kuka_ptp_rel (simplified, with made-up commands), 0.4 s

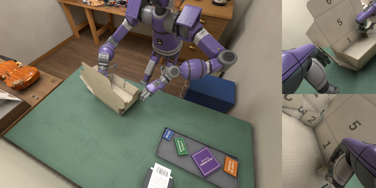R joints 61 33 -36 100 35 -51 -7, 614 -121 39, 41 -3 -91, 70 66 29, 0, tips 15 37 106, 19 50 108, 6 46 60, -10 43 56. L joints 87 70 -78 125 25 -37 60, 513 172 82, 31 -19 -93, -86 35 -36, 63, tips 15 -8 124, 21 -85 126, 4 -86 125, -13 -86 122. Torso joints 401. Base. Camera 933 406 747, -50 -33 -80, -55 83 0

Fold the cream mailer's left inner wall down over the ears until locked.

L: PTP_REL {A1 -10.03, A2 -10.34, A3 3.80, A4 6.67, A5 -23.38, A6 -23.93, A7 17.65}
L: GRIP(62.4)
